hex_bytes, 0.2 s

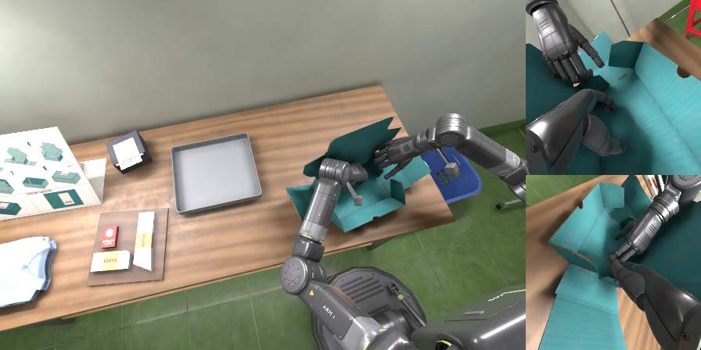R 433 838 450, 17 95 26, -96 22 -17, 0, tips 65 96 79, 23 80 105, 5 82 110, -13 78 106, -32 68 91. L 287 893 384, 0 100 2, -88 1 -47, 62, tips 14 -9 124, 24 -85 126, 6 -86 125, -10 -40 66, -21 -39 59. Base. Camera 910, -2 90 43, 100 3 0

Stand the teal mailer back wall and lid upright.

7FB804804800800800FFF80080080080080080080081480180080080080380C8017F88036DE80080080033D8018497F77F97B68057FF7BE803800800800800800800800800800
